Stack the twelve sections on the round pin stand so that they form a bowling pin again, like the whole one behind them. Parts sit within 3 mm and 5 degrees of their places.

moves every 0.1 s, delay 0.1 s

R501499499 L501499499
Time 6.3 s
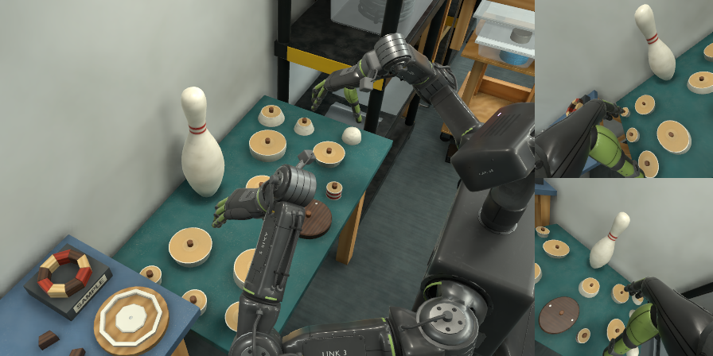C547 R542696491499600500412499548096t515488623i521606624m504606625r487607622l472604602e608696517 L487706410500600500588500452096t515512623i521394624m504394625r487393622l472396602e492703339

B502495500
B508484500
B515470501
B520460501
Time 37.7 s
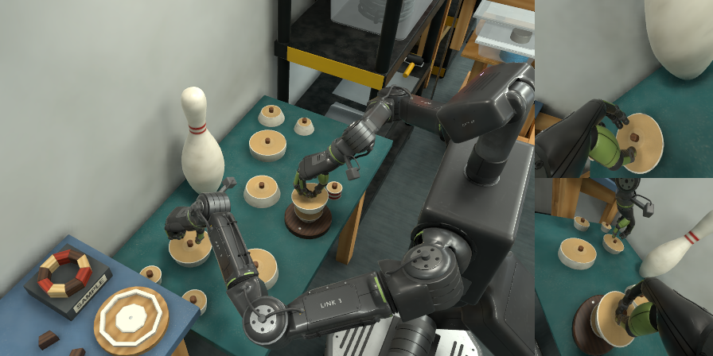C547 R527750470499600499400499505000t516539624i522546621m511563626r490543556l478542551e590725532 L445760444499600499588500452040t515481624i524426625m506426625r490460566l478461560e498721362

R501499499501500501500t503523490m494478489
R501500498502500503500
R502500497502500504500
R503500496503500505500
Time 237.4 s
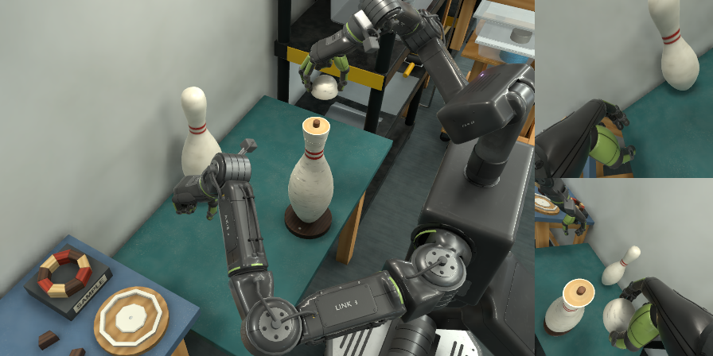C547 R532676490500600500401500512056t515510624i524581626m506581625r490542556l478542551e598669537 L459713427500600499587499451035t515478624i523429625m507428625r490460566l478461560e498689344

R495499477500495500500
R496499479500496500500
R496499481500497500500
R496499482
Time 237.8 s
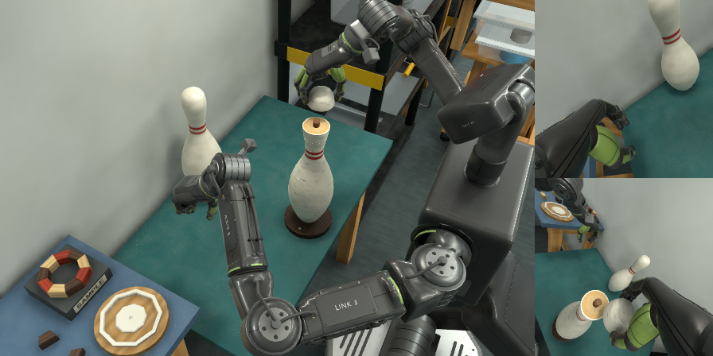C547 R529676480500600500400500506056t515510624i524581626m506581625r490542556l478542551e591667533 L459714427500600499587499451035t515478624i523429625m507428625r490460566l478461560e498689344

R496499483
R498500485
R499501488
R499502490
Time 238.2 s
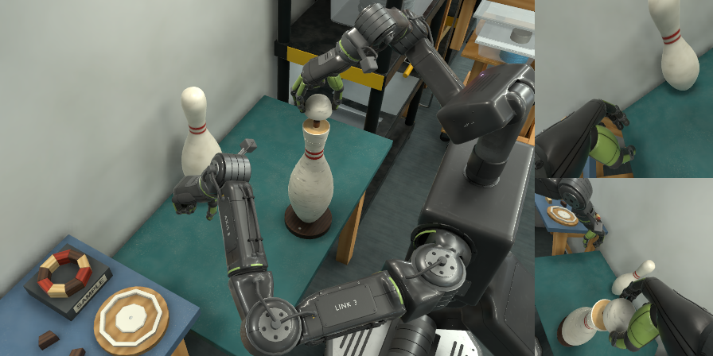C547 R527677473500600500400500505056t515510624i524581626m506581625r490542556l478542551e586665529 L459714427500600499587499451035t515478624i523429625m507428625r490460566l478461560e498689344

R499502491
R500503493
R500503496
R501503499
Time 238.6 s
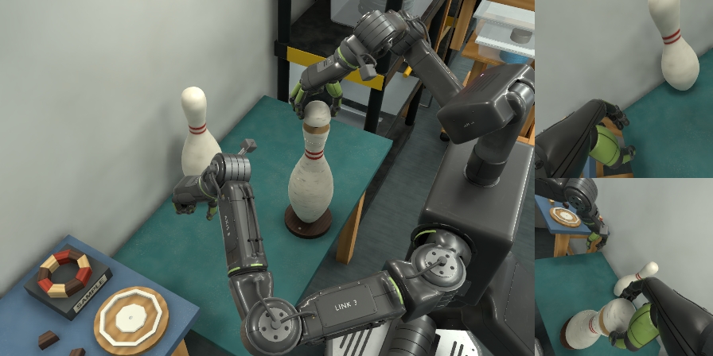C547 R526678469500600500400500505056t515510624i524581626m506581625r490542556l478542551e583664527 L459714427500600499587499451035t515478624i523429625m507428625r490460566l478461560e498689344

R502502501
R502501501
hold
R502500500
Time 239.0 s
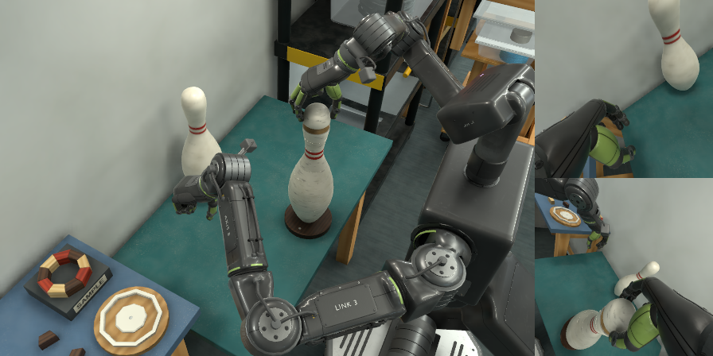C547 R526679469500600500400500505056t515510624i524581626m506581625r490542556l478542551e583665528 L459714427500600499587499451035t515478624i523429625m507428625r490460566l478461560e498689344

Ri499493499m501495499r499501500
hold
hold
hold
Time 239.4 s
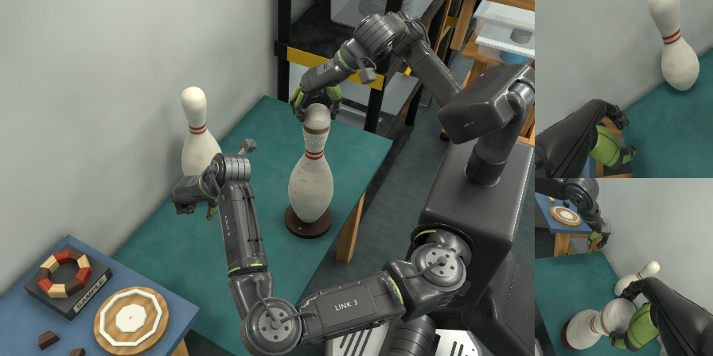C547 R526680469500600500400500505056t515510624i524580625m507581625r490543556l478542551e583665528 L459714427500600499587499451035t515478624i523429625m507428625r490460566l478461560e498689344

hold
R502499501
hold
R502499501
hold
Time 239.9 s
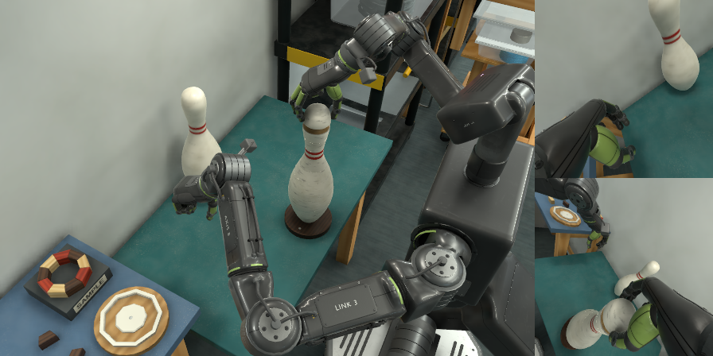C547 R526680469500600500400500505056t515510624i524580625m507581625r490543556l478542551e584665528 L459714427500600499587499451035t515478624i523429625m507428625r490460566l478461560e498689344

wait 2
R501499501
R501500503
R501501503
R501502502
hold
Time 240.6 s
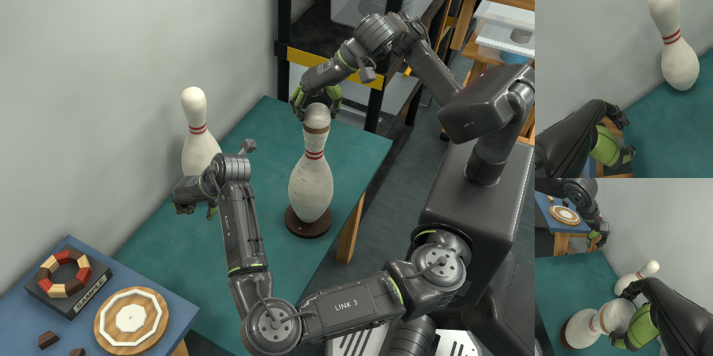C547 R526680470500600500400500505056t515510624i524580625m507581625r490543556l478542551e584666529 L459714427500600499587499451035t515478624i523429625m507428625r490460566l478461560e498689344

R502501500
R502501500
R501501500
R501501500
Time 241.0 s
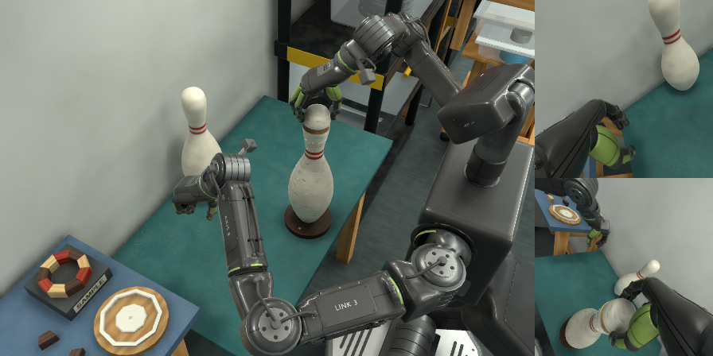C547 R526681470500600500400500505056t515510624i524580625m507581625r490543556l478542551e584666529 L459714427500600499587499451035t515478624i523429625m507428625r490460566l478461560e498689344

R501502500
R501503500
R501503500
R501502500
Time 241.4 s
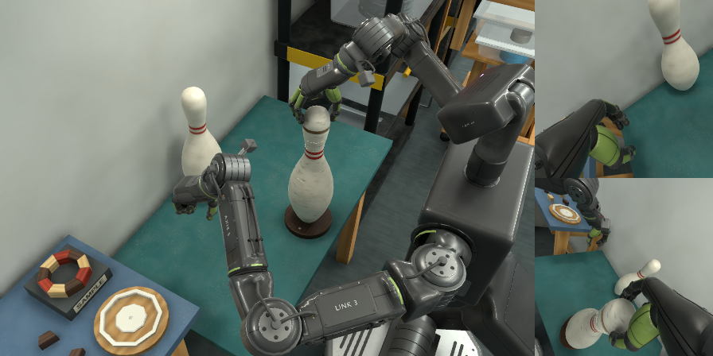C547 R526682470500600500400500505056t515510624i524580625m507581625r490543556l478542551e584667529 L459714427500600499587499451035t515478624i523429625m507428625r490460566l478461560e498689344

R501501501
R501500501
R502500500
R502500500
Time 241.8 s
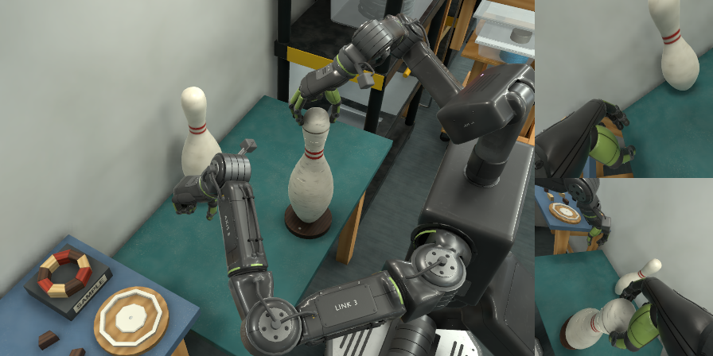C547 R526683470500600500400500505056t515510624i524580625m507581625r490543556l478542551e584668529 L459714427500600499587499451035t515478624i523429625m507428625r490460566l478461560e498689344

R501500501
R501501501
hold
R501500500
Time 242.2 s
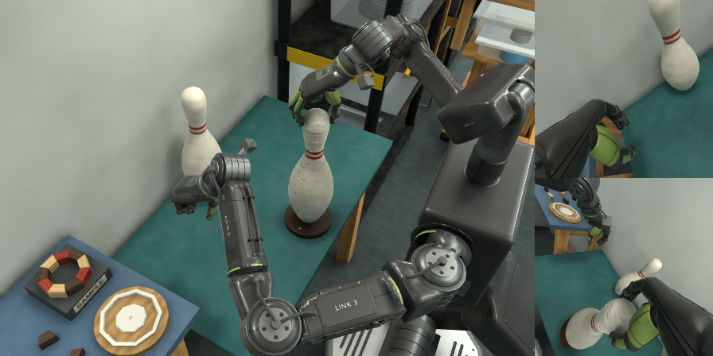C547 R526684470500600500400500505056t515510624i524580625m507581625r490543556l478542551e584668530 L459714427500600499587499451035t515478624i523429625m507428625r490460566l478461560e498689344

R501500501t502513499
R502501501
R502502501
R501499500
hold
